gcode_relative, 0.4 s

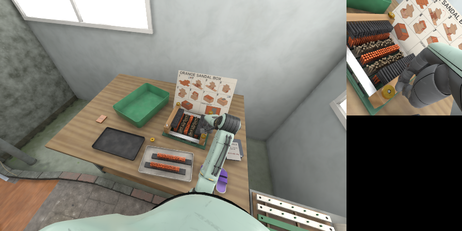R 607 83 148, 0 -1 -100, 86 52 0, 0, tips 16 62 141, 29 56 145, 8 52 81, -13 49 72. Base. Head 28 48. Camera 100 37 811, 59 31 -74, 47 -88 0

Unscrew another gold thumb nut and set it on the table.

G91 G1 X-2.9 Y1.4 Z0.7 A0.2 B0.2 C-27.2 S27.4
M100 (thumb) -2.4 -32.7 5.0
M100 (index) -4.1 29.5 5.4
M100 (middle) 0.0 -0.2 6.9
M100 (ring) 0.0 -0.2 5.7
